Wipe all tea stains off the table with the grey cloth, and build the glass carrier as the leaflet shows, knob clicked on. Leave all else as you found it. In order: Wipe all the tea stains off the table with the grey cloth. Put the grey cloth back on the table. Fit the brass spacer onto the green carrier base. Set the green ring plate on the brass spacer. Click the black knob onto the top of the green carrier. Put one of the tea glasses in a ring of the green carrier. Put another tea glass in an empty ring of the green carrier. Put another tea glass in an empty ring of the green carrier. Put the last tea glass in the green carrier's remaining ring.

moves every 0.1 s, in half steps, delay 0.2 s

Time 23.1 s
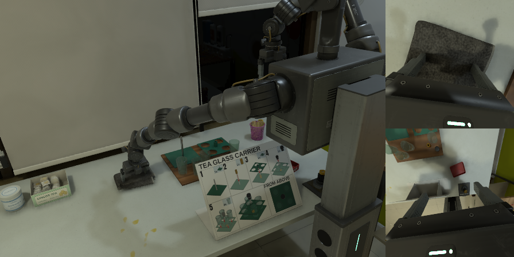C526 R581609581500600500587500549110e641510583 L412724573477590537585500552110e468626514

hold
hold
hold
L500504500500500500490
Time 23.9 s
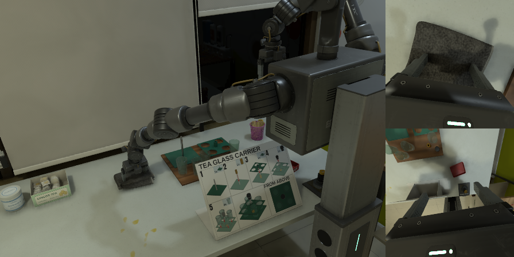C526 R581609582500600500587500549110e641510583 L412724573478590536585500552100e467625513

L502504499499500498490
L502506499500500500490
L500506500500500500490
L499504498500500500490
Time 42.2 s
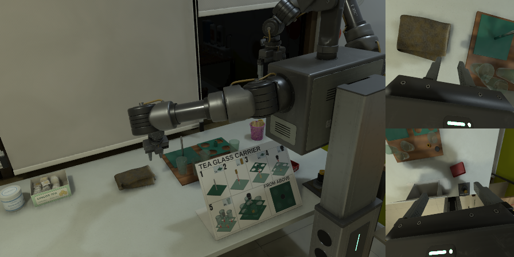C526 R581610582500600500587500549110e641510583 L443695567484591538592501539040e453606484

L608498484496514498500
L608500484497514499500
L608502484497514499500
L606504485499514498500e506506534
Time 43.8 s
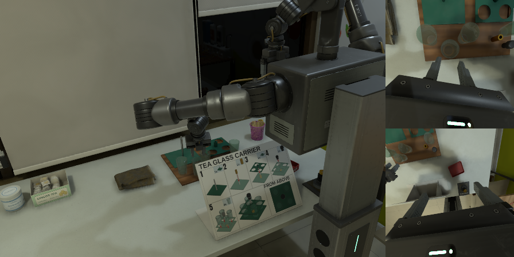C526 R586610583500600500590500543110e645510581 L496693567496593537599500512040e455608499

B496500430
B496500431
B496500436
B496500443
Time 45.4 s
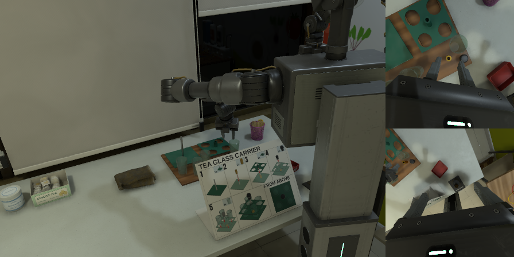C526 R625609582500600500600500506110e679510558 L535692602510593536596500474040e473608556

L502568499
L502568499
L502566499
L500562500
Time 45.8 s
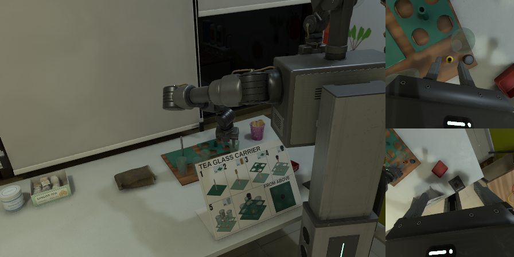C526 R624609582500600500600500506110e679510558 L535705602510593536596500474040e474616555

L500554500
L500532500
hold
L502500499
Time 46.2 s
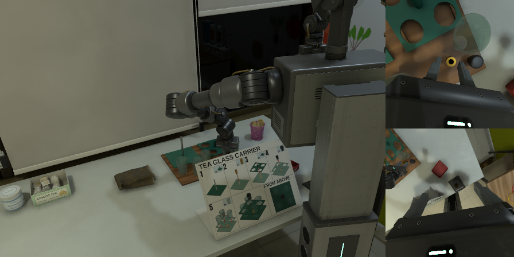C526 R624609582500600500600500506110e679510558 L535718602510593536596500474040e476624554

L502500499500502500460
hold
L498498501500500500500
hold
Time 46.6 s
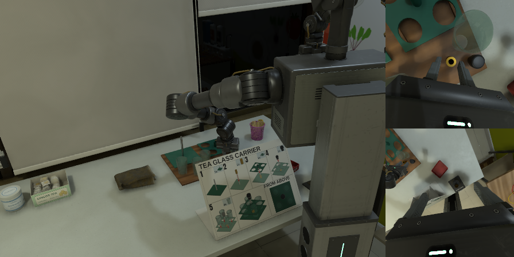C526 R624609582500600500600500506110e679510558 L535720602510593536596500473040e476625554

hold
hold
L502500499
hold
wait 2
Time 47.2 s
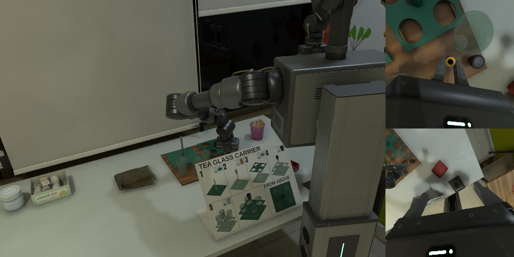C526 R624609582500600500600500506110e679510558 L535720602510593536596500473021e476625554

L498470501e492476506
L491440501
L468428507
L443432512
L419444516
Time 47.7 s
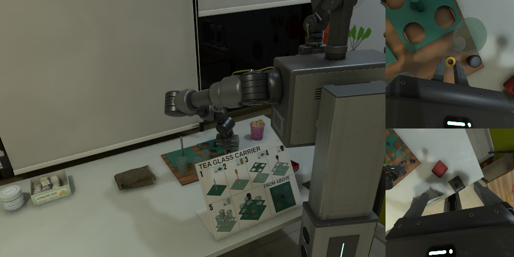C526 R624609583500600500600500506110e679510558 L534714602510593536596500473021e475621554

L406452518
L403456521
L403456521
L404458519
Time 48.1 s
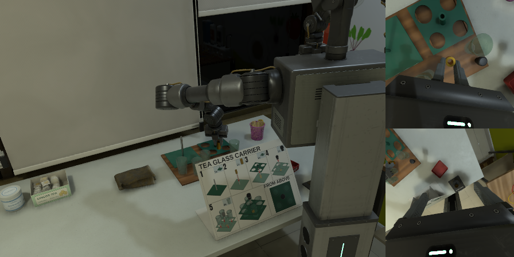C526 R624609582500600500600500506110e679510558 L519701605510593536596500473021e466611546

L404456519
L407458520
L405456521e486468476
L404458519
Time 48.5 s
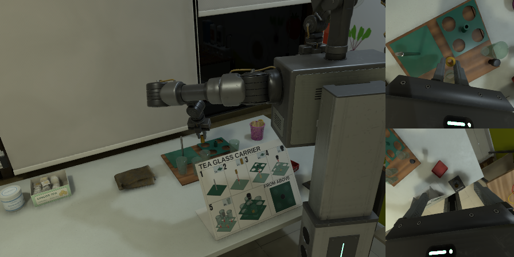C526 R624609582500600500600500506110e679510558 L501694609510593536596500473021e460604537

L407460520
L427482514
L454504510
L477508506
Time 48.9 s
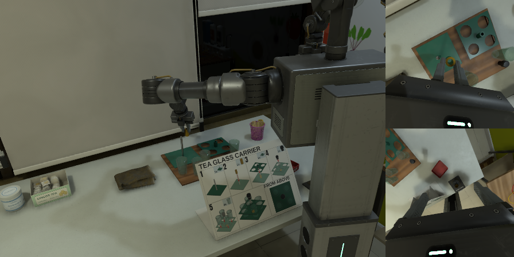C526 R624609582500600500600500506110e679510558 L478684613510593536596500473021e458598532

L492504503
L500500500
hold
hold
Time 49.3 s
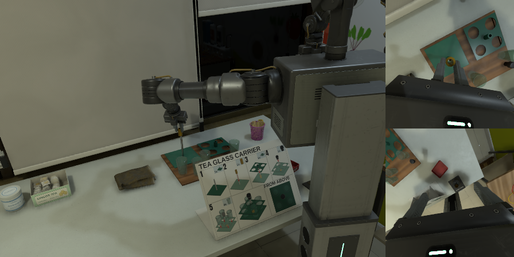C526 R624609583500600500600500506110e679510558 L471684615510593536596500473021e458598532

hold
hold
L502500499
L503502498
L506504498
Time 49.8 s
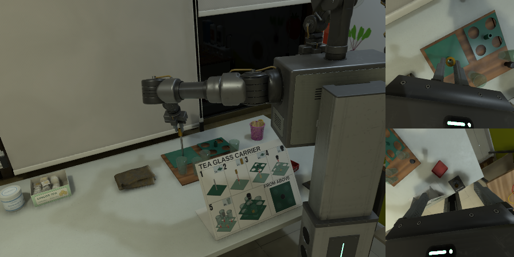C526 R624609582500600500600500506110e679510558 L471684615510593536596500473021e458598532

L506504498
L504504499
L502508499
L502510499
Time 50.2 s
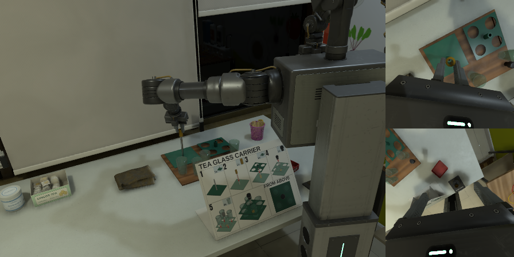C526 R624609582500600500600500506110e679510558 L472685614510593536596500473021e458599532

L500510500
L500508500
L500510500
L502510499
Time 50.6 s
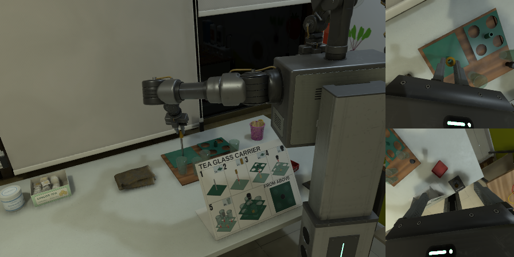C526 R624609582500600500600500506110e679510558 L472688614510593536596500473021e458600533

L502510499
L500508500
L500510500
L502510499499500498500
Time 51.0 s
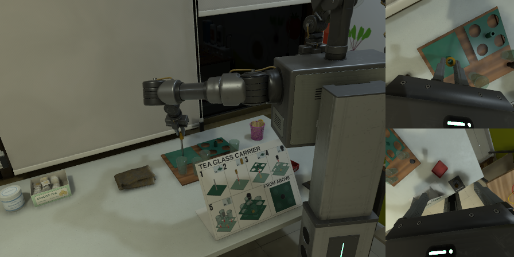C526 R624609582500600500600500506110e679510558 L473690614510593536596500473021e458601533

hold
hold
hold
hold
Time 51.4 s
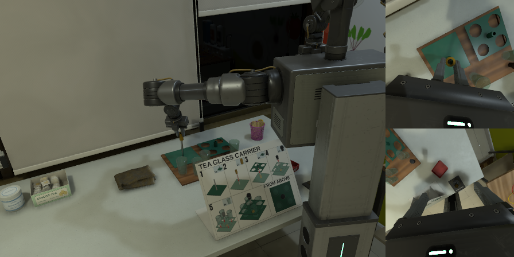C526 R624609583500600500600500506110e679510558 L472691615510593536596500473021e459601534

L501528497
L501556497
L502574499
L502578499
L502576499
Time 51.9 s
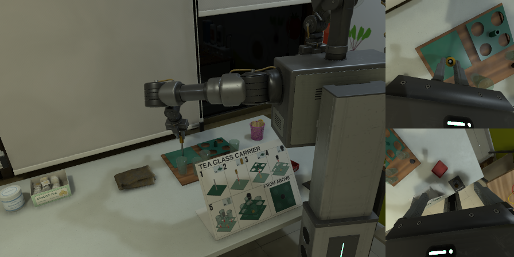C526 R624609582500600500600500506110e679510558 L472697614510593536596500473021e459604535

L503570498
L503554498
L502538499
L502520499
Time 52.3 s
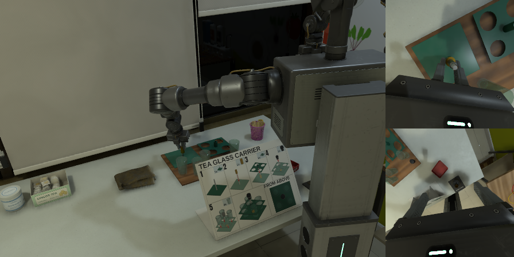C526 R624609583500600500600500506110e679510558 L472711615510593536596500473021e463612539

L501506497500500500519
L501502497
hold
hold
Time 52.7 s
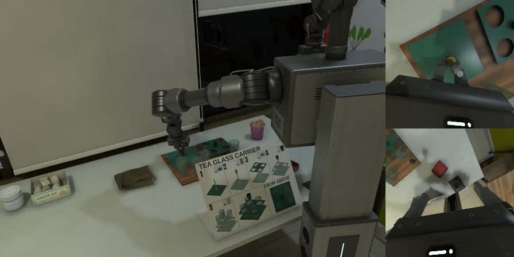C526 R624609582500600500600500506110e679510558 L472718615510593536596500473022e464615540

hold
hold
L503468501
L505440507500500500506e488460496
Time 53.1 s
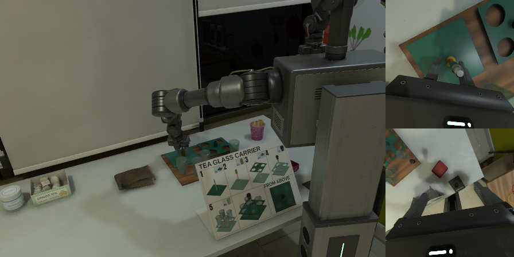C526 R624609582500600500600500506110e679510558 L472718614510593536596500473040e464615540

L516434530496500501500e502462525
L529454557488502503500
L542478580485500506500
L552498590482500505500
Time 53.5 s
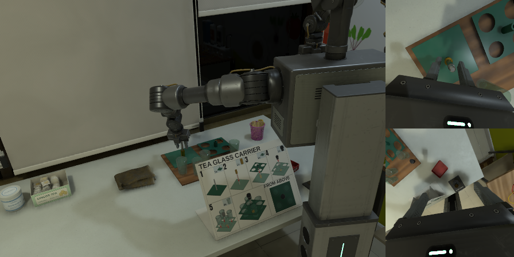C526 R624609582500600500600500506110e679510558 L474709617510593535596500473045e463609541

L564508582480500506500
L576506569480500506500
L591504542480500506500
L603504517480500506500
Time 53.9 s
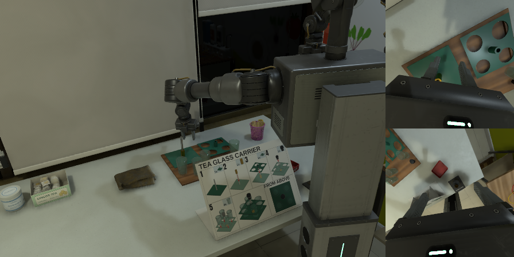C526 R624609583500600500600500506110e679510558 L484707634507597523596499473046e479610563

L608506494480500506500
L605506484483500507500
L587506482486500505500
L565504485488500503500
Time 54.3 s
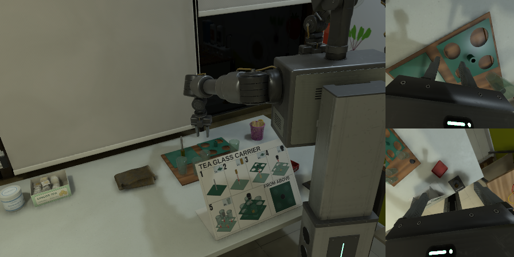C526 R624609582500600500600500506110e679510558 L502708639503599510596499473046e498612578

L538502491
hold
hold
hold
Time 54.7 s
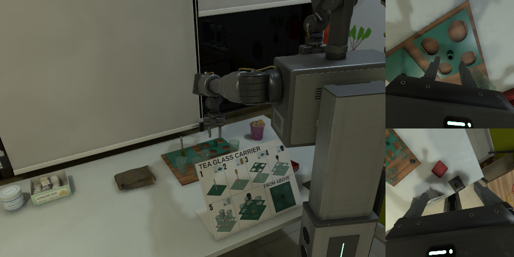C526 R624609582500600500600500506110e679510558 L519709636500600500596500473046e507613583

hold
hold
hold
L500526500
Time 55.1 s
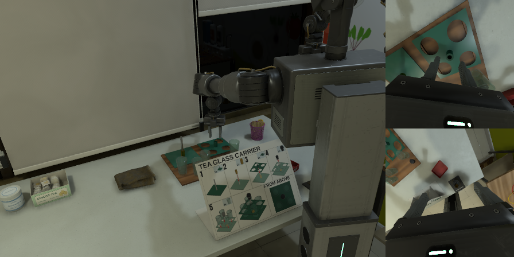C526 R624609582500600500600500506110e679510558 L519709636500600500596500473046e507613583

L498552501
L500562500
L498554501
L500534500
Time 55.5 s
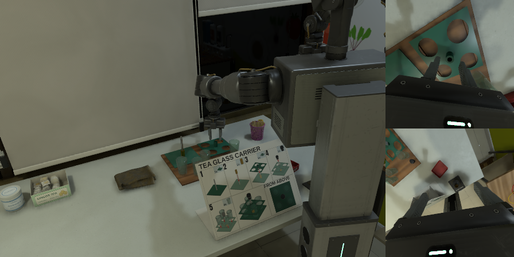C526 R624609582500600500600500506110e679510558 L519714636500600500596500473046e510616583

L500512500
hold
hold
L500498500498500501460
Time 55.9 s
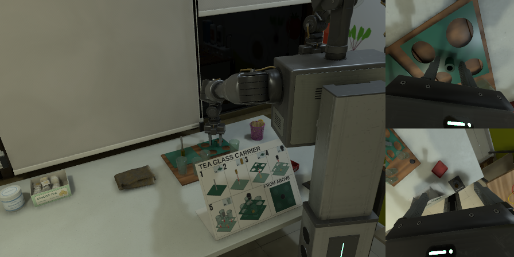C526 R624609583500600500600500506110e679510558 L519722636500600500596500473046e515621584

L500500500498500501460
L500500500500500500460
hold
L500498500500500500470
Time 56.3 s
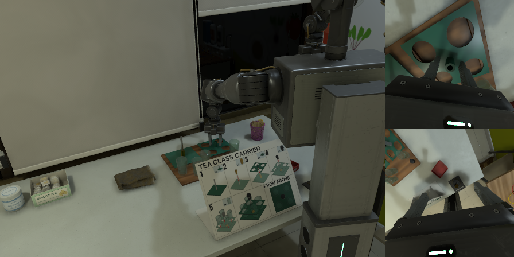C526 R624609582500600500600500506110e679510558 L519722636500600499596500473045e515621584

hold
hold
hold
hold
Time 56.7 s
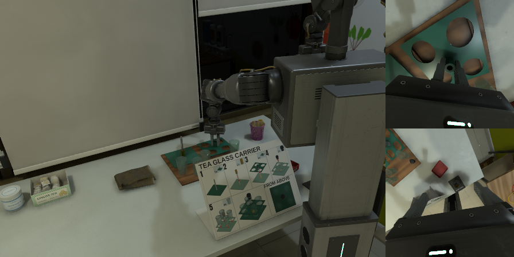C526 R624609582500600500600500506110e679510558 L519722636500600500596500473021e515621584

hold
L502468499
L502434499
L498410501
L499406498
L495406496
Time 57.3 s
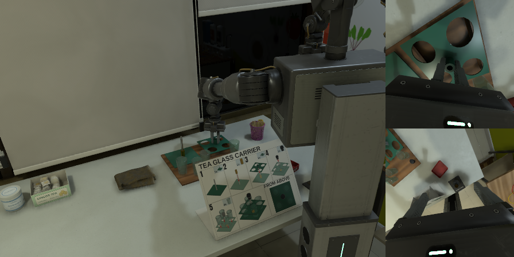C526 R624609583500600500600500506110e679510558 L519718636500600500596500473021e511617584

L487408495e461434493
L459422482e448434480
L433442469e436438466
L410464457e428456455
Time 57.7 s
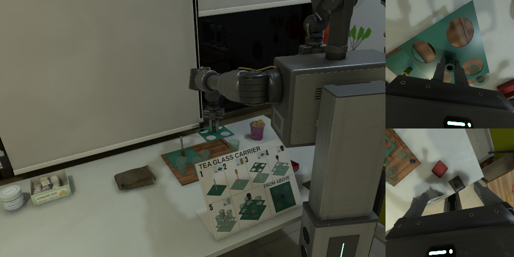C526 R624609583500600500600500506110e679510558 L518696636500600500596500473021e502604582

L402480456e432476450
L398488453e433488444
L399488455500500500500e438490445
L398488453e444488443
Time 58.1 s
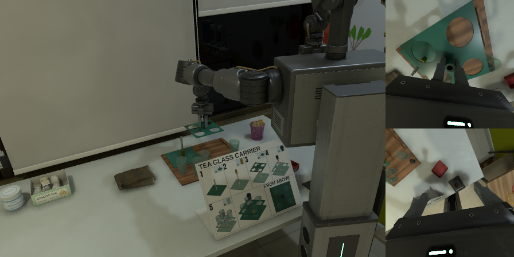C526 R624609582500600500600500506110e679510558 L503688629500600500596500473021e487595574

L405488456
L425506464
L451518478
L476516490
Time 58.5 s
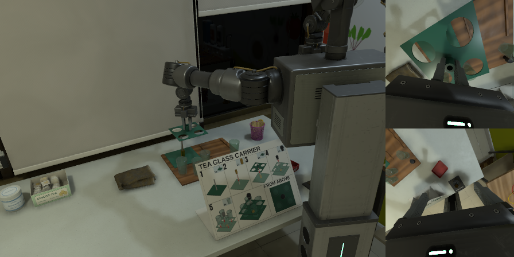C526 R624609583500600500600500506110e679510558 L482686619500600500596500473021e475592562

hold
hold
hold
hold
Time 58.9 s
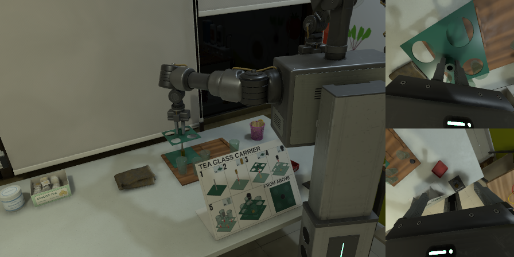C526 R624609583500600500600500506110e679510558 L472689615500600500596500473021e473594560

hold
hold
hold
hold
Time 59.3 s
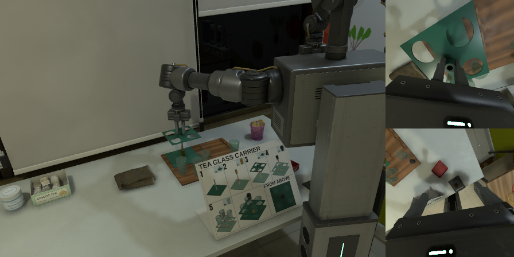C526 R624609582500600500600500506110e679510558 L472688615500600500596500473021e473594560

hold
hold
L502498499
hold
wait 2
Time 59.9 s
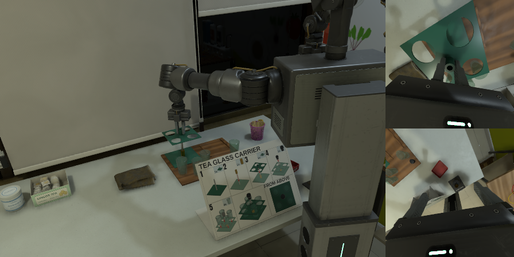C526 R624609582500600500600500506110e679510558 L473688615500600500596500473021e473594560

hold
L500502500502500499500
L498506501
L499508498
L502508499
L502508499
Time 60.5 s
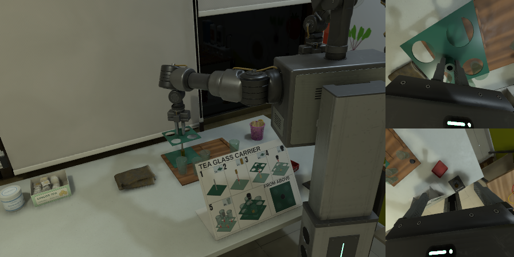C526 R624609582500600500600500506110e679510558 L472689615500600501596500473021e473594559

L500508500
L500510500
L500510500
L500508500
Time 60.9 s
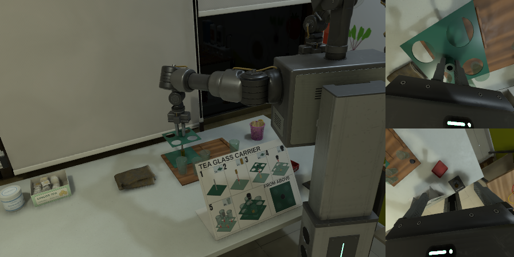C526 R624609583500600500600500506110e679510558 L472692615500600500596500473021e473596560

L502508499
L502508499
L502506499
L500502500
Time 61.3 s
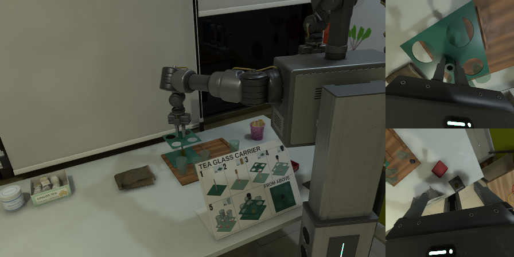C526 R624609583500600500600500506110e679510558 L472694615500600500596500473021e474597560

hold
hold
hold
L502526499
L502552499
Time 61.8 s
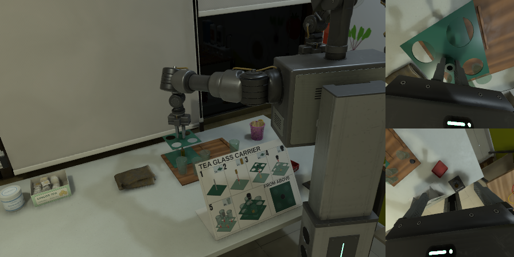C526 R624609583500600500600500506110e679510558 L472695615500600500596500473021e474598560

L502564499
L502562499498500501500
L502550499
L502534499
